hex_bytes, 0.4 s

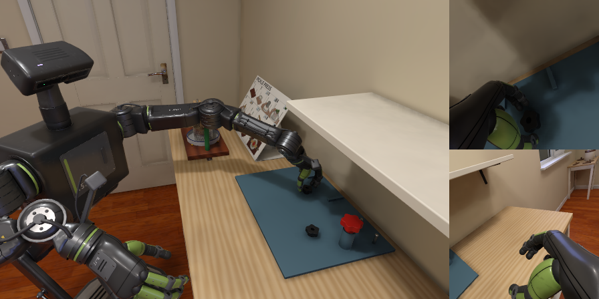R -100 429 313, 65 64 41, 53 1 -85, 52, tips 15 13 124, 24 80 125, 6 81 125, -10 40 66, -21 39 59. L 293 598 770, -1 100 1, -88 0 -48, 48, tips 15 -15 124, 24 -79 126, 7 -78 126, -10 -40 66, -21 -39 60. Base. Camera 637, 0 50 87, 100 1 0

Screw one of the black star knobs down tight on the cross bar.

7FB8068068008008007468008008008008008008008008008008008008008008007FD8008608018087EEA4E8027C180080085E8008008567FD800800800800800800800800800
